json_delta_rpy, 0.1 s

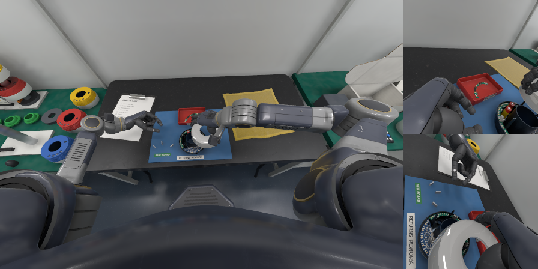R 374 -32 862, -2 1 -100, 65 76 0, 96, tips 14 -22 118, 22 114 118, 5 116 119, -12 114 117, -27 106 101. L 430 182 835, -25 -78 -57, -95 31 -1, 8, tips 15 -31 125, 16 -64 126, 7 -43 74, -10 -40 66, -21 -39 59. Base. Head -3 62. Camera 97 -3 1370, 47 -2 -88, -5 -100 0

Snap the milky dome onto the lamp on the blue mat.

{"right": {"position": {"x": 0.5, "y": 15.0, "z": -0.6}, "rotation": {"roll": 0.0, "pitch": 0.0, "yaw": 4.2}}}
